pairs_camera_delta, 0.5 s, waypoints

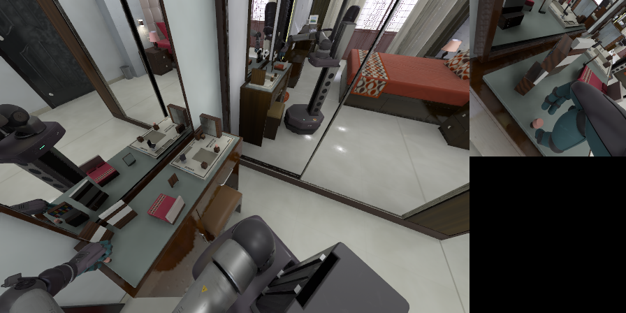R -510 391 602, 0 66 75, 11 -74 66, 32, tips 15 23 124, 23 71 125, 6 70 125, -10 40 66, -21 39 59. Base. Head -38 48. Camera 775, 0 -67 -75

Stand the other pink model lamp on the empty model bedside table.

position x=+0 y=+11 z=+12 rotation rx=-0.5 ry=-0.4 rz=+0.3 grip=-5 thumb thumb_x=+0 thumb_y=+4 thumb_z=+0 index index_x=+0 index_y=-4 index_z=+0 middle middle_x=+0 middle_y=-5 middle_z=+0 ring ring_x=+0 ring_y=+0 ring_z=+0 little little_x=+0 little_y=+0 little_z=+0 | base forward=+0 left=+0 turn_left=+0.0 | head pan=+0.1 tilt=+0.0
